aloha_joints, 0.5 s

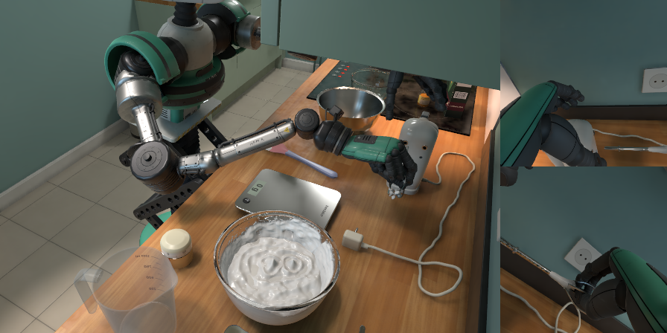R joints 67 44 -46 92 17 -48 44, 730 -234 152, 64 -3 -77, 77 4 64, 0, tips 16 44 121, 24 50 124, 6 47 119, -10 44 55, -22 42 50. L joints 96 1 -60 62 28 -77 83, 707 -75 233, 40 -35 -85, -88 -41 -24, 93, tips 15 7 124, 21 -101 125, 4 -101 125, -12 -101 122, -28 -100 105. Torso joints 228. Base. Camera 737 -886 632, -38 70 -61, 88 47 0
[1.671, 0.012, -1.048, 1.078, 0.480, -1.342, 1.444, 0.96, 0.015, 0.007, 0.124, 0.021, -0.101, 0.125, 0.004, -0.101, 0.125, -0.012, -0.101, 0.122, -0.028, -0.100, 0.105, 1.166, 0.760, -0.809, 1.605, 0.302, -0.842, 0.775, 0.00, 0.016, 0.044, 0.121, 0.024, 0.050, 0.124, 0.006, 0.047, 0.119, -0.010, 0.044, 0.055, -0.022, 0.042, 0.050, 0.228, 0.000, 0.000, 0.000]

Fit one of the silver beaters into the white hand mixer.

[1.671, 0.013, -1.048, 1.081, 0.480, -1.343, 1.445, 0.97, 0.015, 0.007, 0.124, 0.021, -0.101, 0.125, 0.004, -0.101, 0.125, -0.013, -0.102, 0.122, -0.028, -0.100, 0.104, 1.204, 0.661, -0.823, 1.470, 0.255, -0.812, 0.768, 0.00, 0.021, 0.061, 0.113, 0.017, 0.027, 0.111, 0.004, 0.038, 0.113, -0.010, 0.044, 0.055, -0.021, 0.041, 0.051, 0.228, 0.000, 0.000, 0.000]
